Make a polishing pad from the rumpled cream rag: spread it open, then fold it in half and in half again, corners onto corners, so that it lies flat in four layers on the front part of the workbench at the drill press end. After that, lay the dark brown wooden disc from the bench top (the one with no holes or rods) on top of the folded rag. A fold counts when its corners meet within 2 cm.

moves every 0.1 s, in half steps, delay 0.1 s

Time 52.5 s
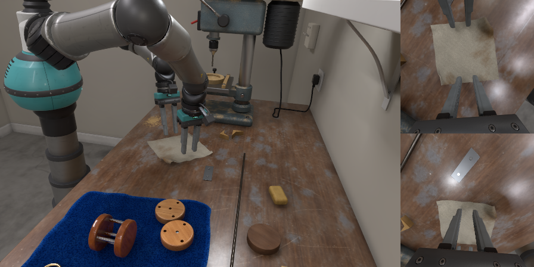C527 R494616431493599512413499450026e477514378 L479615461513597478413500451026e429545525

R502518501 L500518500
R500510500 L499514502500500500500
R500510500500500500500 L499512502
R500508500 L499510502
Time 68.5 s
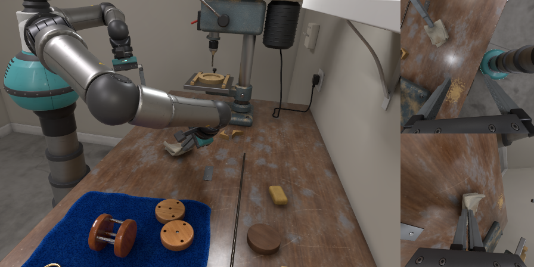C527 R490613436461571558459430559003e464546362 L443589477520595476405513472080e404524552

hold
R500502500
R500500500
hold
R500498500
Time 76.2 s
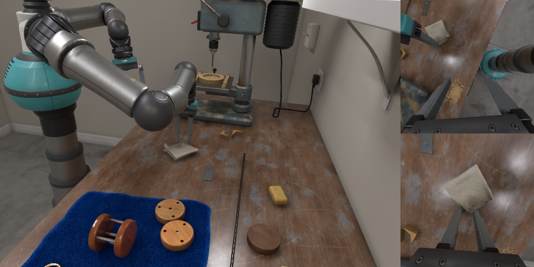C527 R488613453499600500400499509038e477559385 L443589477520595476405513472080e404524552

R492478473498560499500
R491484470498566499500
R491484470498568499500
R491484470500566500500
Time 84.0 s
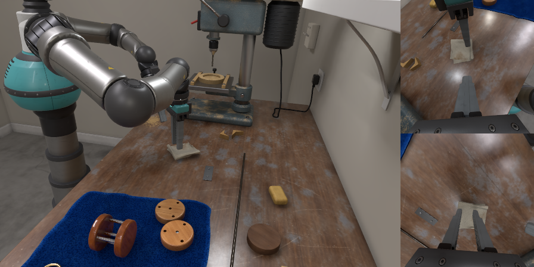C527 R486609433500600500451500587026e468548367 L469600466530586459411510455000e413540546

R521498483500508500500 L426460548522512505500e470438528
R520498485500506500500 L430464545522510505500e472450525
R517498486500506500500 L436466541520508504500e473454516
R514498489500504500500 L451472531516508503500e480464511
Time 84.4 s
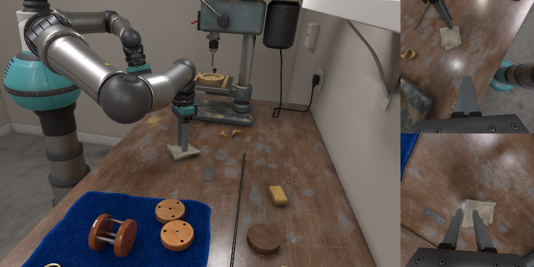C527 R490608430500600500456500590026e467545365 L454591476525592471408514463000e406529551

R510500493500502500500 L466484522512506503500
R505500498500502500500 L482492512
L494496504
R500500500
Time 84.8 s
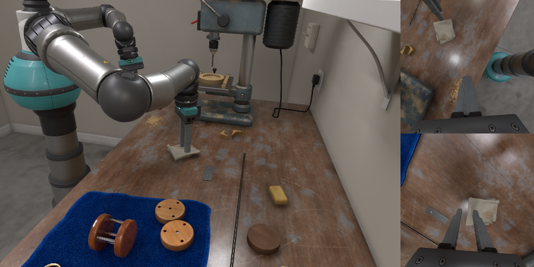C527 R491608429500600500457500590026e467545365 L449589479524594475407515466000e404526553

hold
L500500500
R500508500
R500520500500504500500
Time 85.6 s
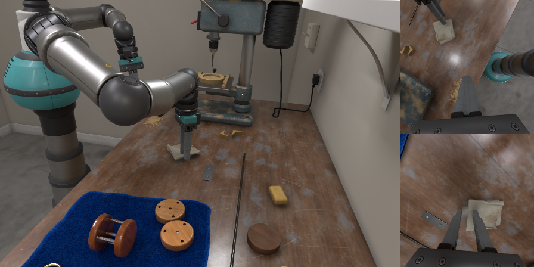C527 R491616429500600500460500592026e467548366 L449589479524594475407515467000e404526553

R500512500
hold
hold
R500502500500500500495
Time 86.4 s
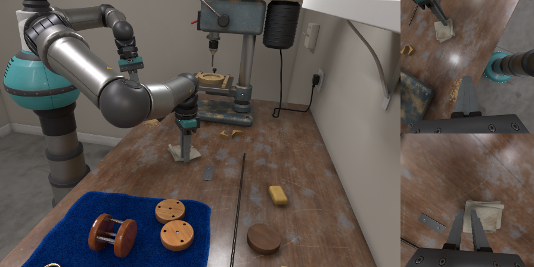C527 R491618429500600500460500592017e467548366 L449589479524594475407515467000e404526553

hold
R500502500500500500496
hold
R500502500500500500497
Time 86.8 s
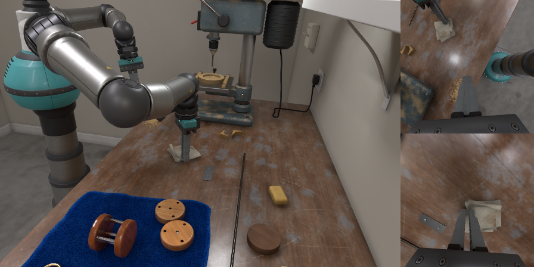C527 R491618429500600500460500592008e467548366 L449589479524594475407515467000e404526553

hold
hold
hold
R499504502500500500497
hold
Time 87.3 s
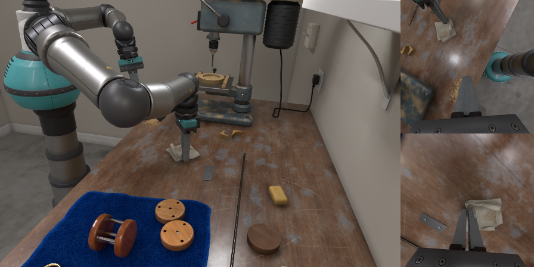C527 R491617429500600500461500592002e467548366 L449589479524594475407515467000e404526553

hold
R498504499
hold
R498504499499500502505
hold
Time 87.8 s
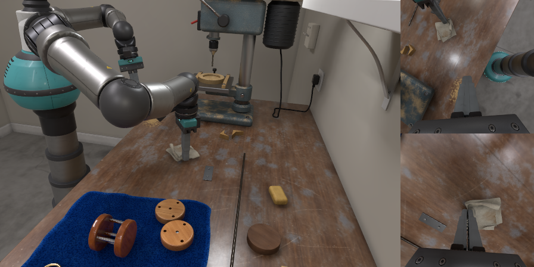C527 R492617429500600500461500592002e467548366 L449589479524594475407515467000e404526553

R497498501
R497490503500500500500
R496474509
R494458515502500501500
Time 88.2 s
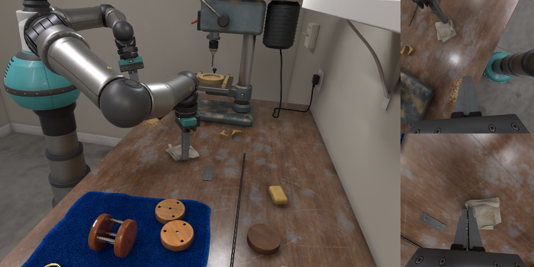C527 R491615430500600500461500592002e467548366 L449589479524594475407515467000e404526553

R491448520505500502500
R492442523509500504500
R491440525516500507500
R490442522524500511500
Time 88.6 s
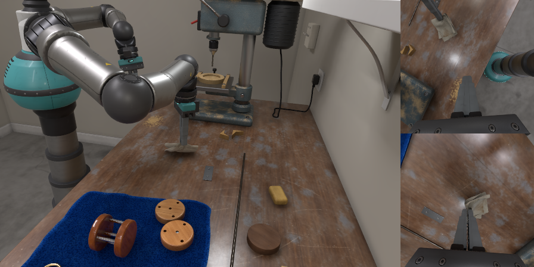C527 R489604433498600505460495592002e468546366 L449589479524594475407515467000e404526553

R493446516530500511500
R496452514532500512500
R499464508526500511500
R501476503518500508500
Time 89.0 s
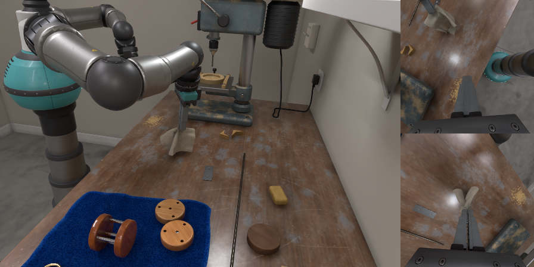C527 R488593437488596527462471588002e464536360 L449589479524594475407515467000e404526553

R502486501511500505500
hold
hold
hold
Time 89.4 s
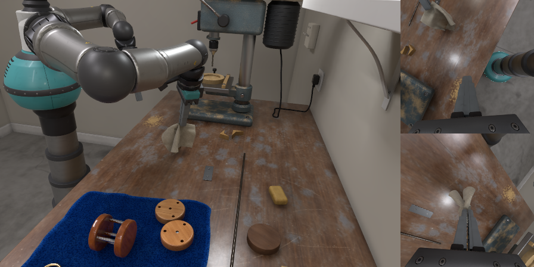C527 R488591437486594531463466586002e463533359 L449589479524594475407515466000e404526553

hold
hold
hold
hold
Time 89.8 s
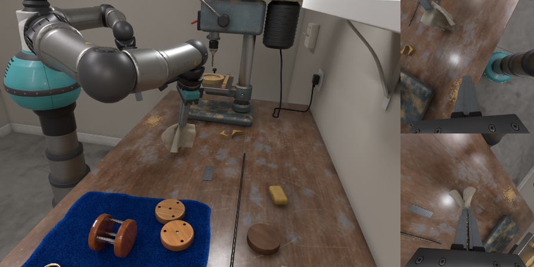C527 R488591437486594531463466586002e463533359 L449589479524594475407515467000e404526553

hold
hold
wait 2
R500500500506498496500 L506504496501500503522
R500500500511498494500 L512508492500498504500
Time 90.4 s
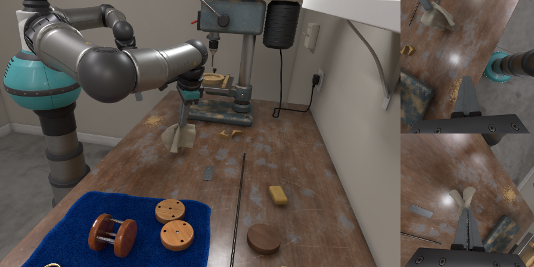C527 R488591437487594532463466586002e462532358 L449589479523594475407514467000e405526552

R501502498519498491500 L520514485501498507500
R503502497528496486500 L526520481500496509500
R503500497534494482500 L533524475500496511500
R504500495537494481500 L536524474499494513500
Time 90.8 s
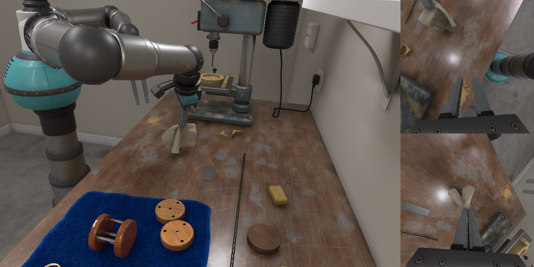C527 R488592437492588546457455579002e455519354 L454592475518595476407509464022e412528547

R504500495536496483500 L536524474500494511500
R504500495531496483500 L532522477500496509500
R503500497524496486500 L523514484501498507500
R503502499515498491500 L515508491500498504500
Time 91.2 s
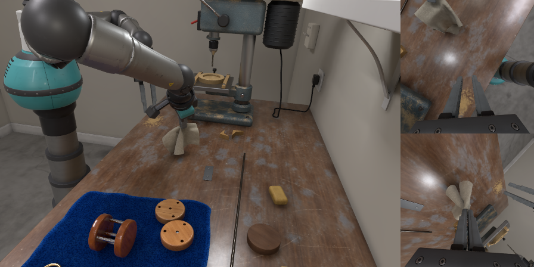C527 R488592436500574567449442564002e448515351 L461597470511597477408501461022e420531540

L506504496
R500500500 L501502498
hold
hold
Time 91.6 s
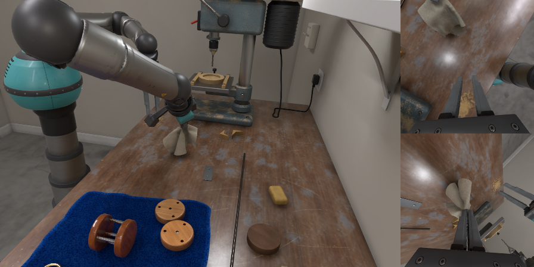C527 R488592436501571570448441561002e447516350 L462598469510597477408500461022e420531539

hold
hold
R497506501498500499500
R493514501496500500500
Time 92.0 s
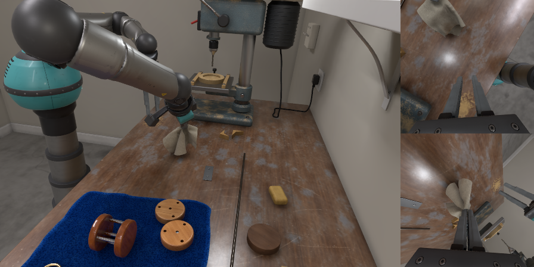C527 R488592436501571570448441561002e447516351 L462598469510597477408500461022e420531539

R489524506488502503500
R484530511481504504500
R478532519476506505500
R474530524473506508500
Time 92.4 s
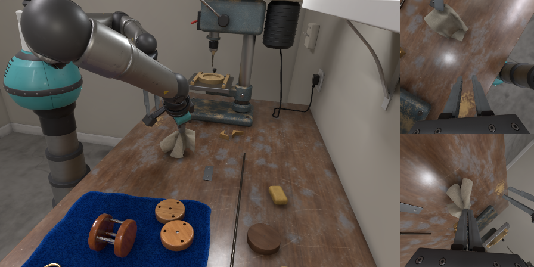C527 R486597438501579562450447568002e452515353 L462598469510597477408500461022e420531539

R474528524468506508500
R482528521464508506500
R490528513463510503500
R495526506465510504500
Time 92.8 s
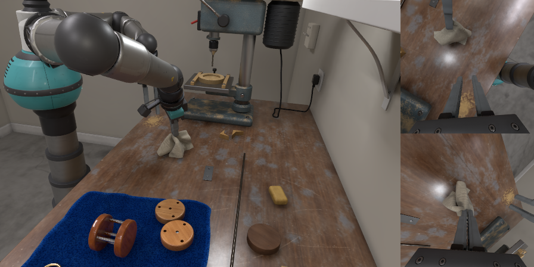C527 R481603442500591541455463582002e461530357 L462598469510597477408500461022e420531539

R499518502472506503500
R500512500479504502500
R498506499
hold
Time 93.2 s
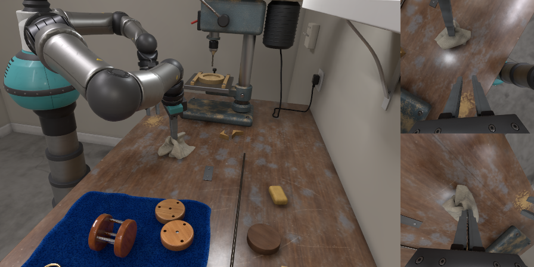C527 R481607443501597524459478589002e465545362 L462598469510597477408500461022e420531539

hold
hold
R496506500493500501500 L500500500496500500513
R489512500487500501518 L499500502494500499500
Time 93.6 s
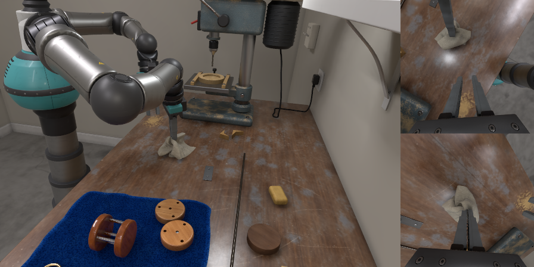C527 R481607443501598522459480589002e465546363 L462598469510596476408500461027e420532540

R484518502479500502500 L498498504489500495500
R479522502473500501500 L498498504486500492500
R481520503473502501500 L496498505485500494500
R487514501479502502500 L496500505485500495500
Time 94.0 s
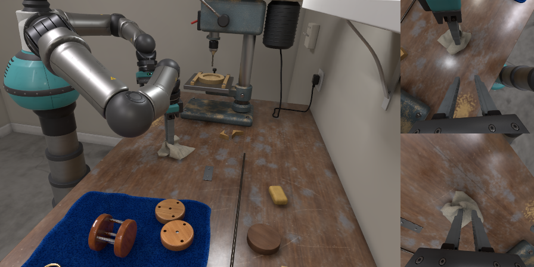C527 R477611443500600507459493591020e468555370 L462598470514594468408500461035e417533543

R492506499488500501500 L497498503485500494500
L497498503487500494500
R499498502498500499500 L497498503489500495500
L499500502489500495500
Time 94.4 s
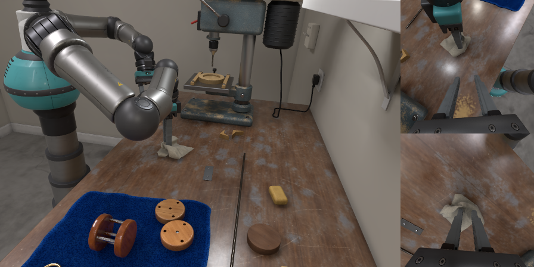C527 R476612443500600500460500592020e470560376 L461597471518589458408500461035e409537549

R502490501500496500500 L497500503485500495500
R503482497500490500497 L496498505483500495500
R507470499500480500500 L495498506480500491500
R509462500502470501500 L496498505478500490500
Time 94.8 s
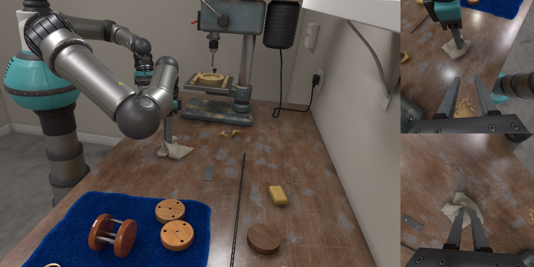C527 R477608443500600499453501588017e471559376 L460597472522582448408500461035e402542553

R516462498504458502500 L496498505480500491500
R521470496504448502500 L496498505482500492500
R526482496503440503500 L497498503484500493500
R528490497505436504503 L497498503487500494500
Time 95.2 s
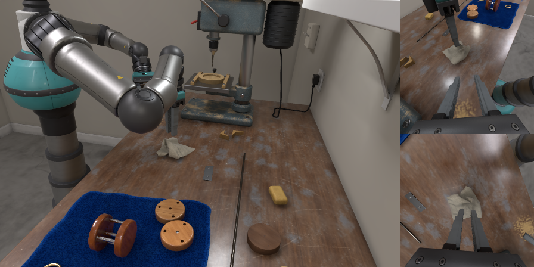C527 R480602442499600501428498570017e472556375 L459597473527574438408500461035e396546555

R529494498505432502500 L497498503488500497500
R529494498505430502500 L497500501490500498500
R529494498505430502500 L499500502489500495500
R529494498505432502500 L498498504489500495500
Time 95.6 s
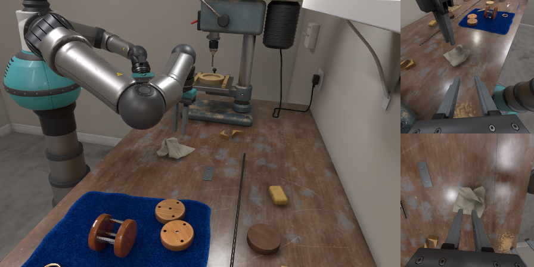C527 R487600442494600503402494521020e473553375 L459596473529567431408500461035e390550557

R525498498505432502500 L497498503489500495500
R523500502505430502500 L497500503489500495500
R522502505507430503500 L498500504489500495500
R517506510510432502500 L499498502491500496500
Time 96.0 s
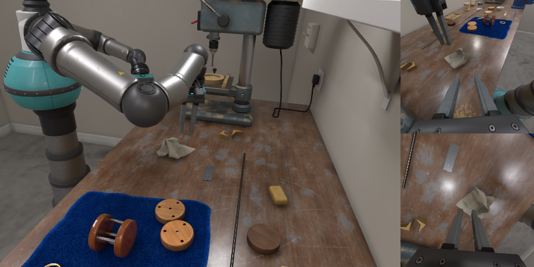C527 R493600442490599504405491470020e474553377 L458596474531560426408500461035e385553557

R514510513513432501500 L497498501491500496500
R511512514513432501500 L497498501491500496500
R512512516513432501500 L498500504488500497500
R513512515513432501500 L498500504489500495500
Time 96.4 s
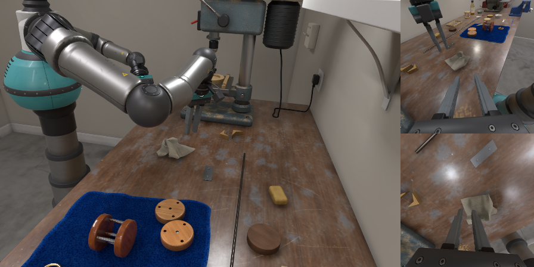C527 R495602445485599506432494427020e476555381 L458596474533553422408500461035e382556557

R511512514511436500500 L497500503491500496500
R508510512510444502500 L497498501493500497500
R507508510508458501500 L500498500495500498500
R504504506504472500500 L500500500496500498500
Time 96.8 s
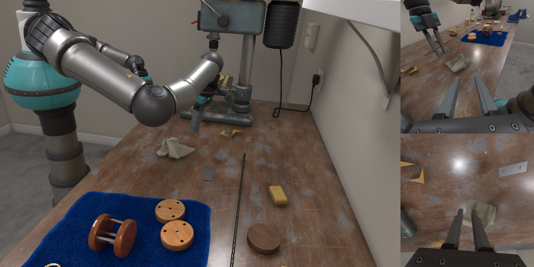C527 R497604448481598506463499407020e477556384 L457596475534548419408500461035e379558557

hold
R502500501
R502500501500500500500
R500500500
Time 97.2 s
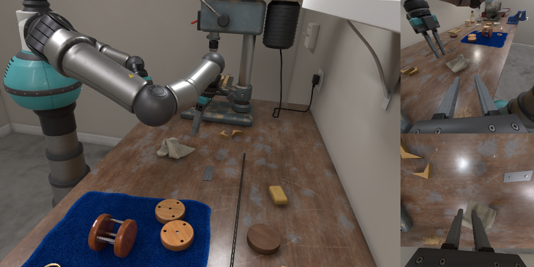C527 R498605448481598506471500404020e477556385 L457596475534547419408500461035e379558556

R498504499500502500497
R494520495500512500497
R489538491500522500500
R487550490500528500500
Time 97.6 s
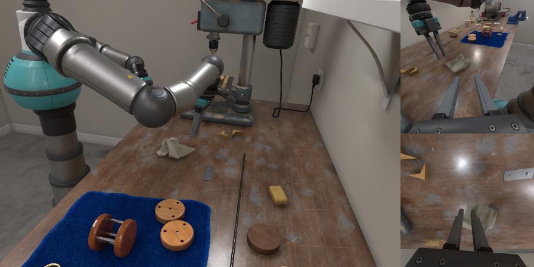C527 R496609447481598508464500407017e476557383 L457596475534547419408500461035e379558556

R487554490500526500500
R492546494500516500500
R497534497
R500520500
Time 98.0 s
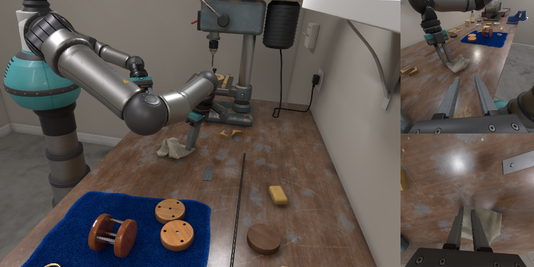C527 R495618446482598510452500412017e473559380 L457596475534547419408500461035e379558556

R500516500 L500500500
R500512500
R500508500
R500506500
R500506500500500500495
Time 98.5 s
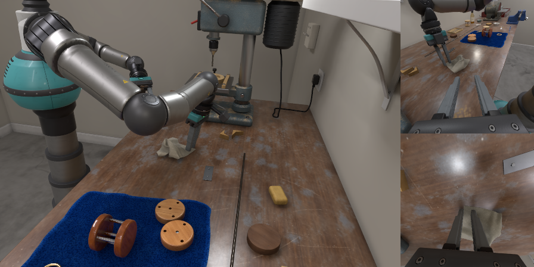C527 R495618446482598510452500412017e473560380 L457596475534547419408500461035e379558556

R500504500
hold
R498504499500500500496
hold
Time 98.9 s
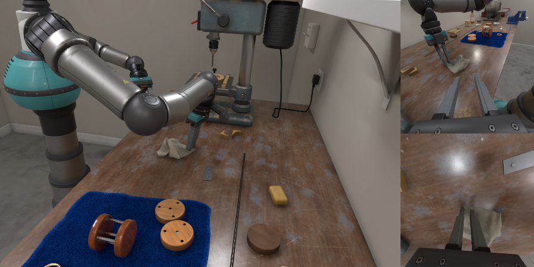C527 R495618446482598510452500412007e473560380 L457596475534547419408500461035e379558556

R500504500500500500497
R500506500
hold
hold
hold
R498504499
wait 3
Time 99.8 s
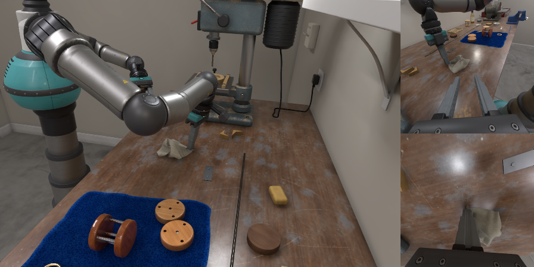C527 R495618446482598510452500412000e473560380 L457596475534547419408500461035e379558556

R500506500
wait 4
R498504499
hold
hold
hold
R500506500
hold
hold
hold
R498504499
hold
hold
hold
R500506500
hold
hold
hold
R498504499
hold
hold
hold
R500506500
hold
hold
hold
R498504499
hold
hold
hold
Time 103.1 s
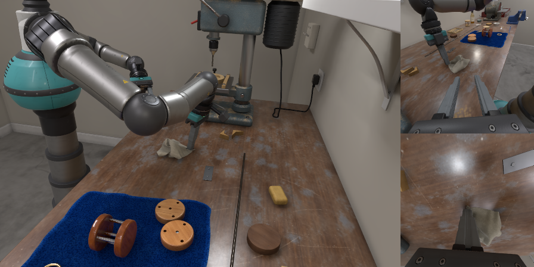C527 R495618446482598510452500412000e473560380 L457596475534547419408500461035e379558556

R500506500
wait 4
R498500499
R498492499
R498480499
R498470499
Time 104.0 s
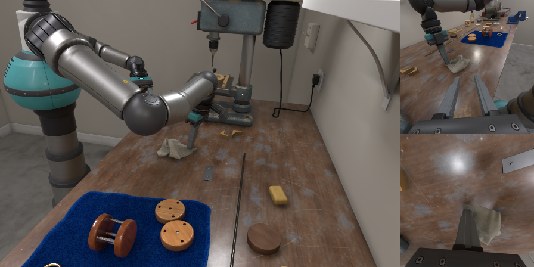C527 R494617446482598510452500412000e473559380 L457596475534547419408500461035e379558556

R496466498502498501500
R496468498
R498474499
R498482499
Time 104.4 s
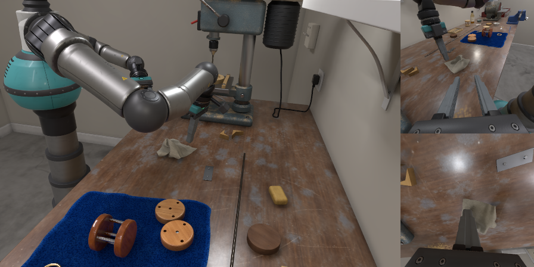C527 R494609446482598511453501412000e474557379 L457596475534547419408500461035e379558556

hold
R500498500
hold
hold
R503514499496502494523
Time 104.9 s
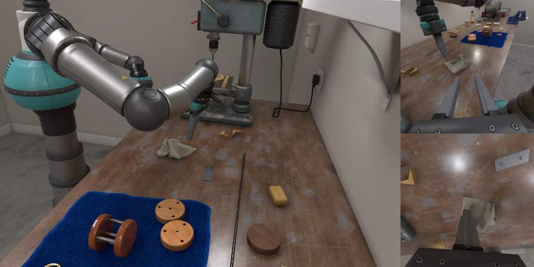C527 R494608446482598510452501412000e474556379 L457596475534547419408500461035e379558556

R506538496488502482500
R506552496487500481500
R503550497
R503536499499500497500
